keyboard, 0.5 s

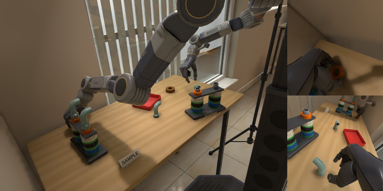R 242 446 1002, 18 94 -30, -86 0 -52, 21, tips 14 21 124, 15 72 126, 6 43 74, -10 40 66, -21 39 60. L -376 517 727, 0 100 0, 98 0 18, 23, tips 15 -21 124, 15 -73 125, 6 -45 65, -10 -42 57, -22 -41 52. Base. Camera 534, -4 46 89, 100 9 0

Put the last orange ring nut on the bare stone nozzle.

L> d16 r24 w5 e5 x15
